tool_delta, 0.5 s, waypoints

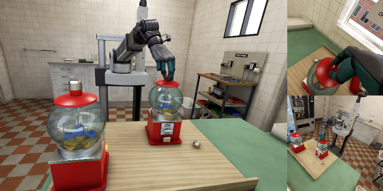R 108 106 579, 18 98 7, 37 0 -93, 22, tips 15 27 122, 24 63 123, 6 64 123, -8 28 65, -17 31 57. Base. Camera 401, 2 32 95, 100 -6 0

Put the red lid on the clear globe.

R500500499500500500508t500495500i500505500m500505500r500500500l500500500 B500500500
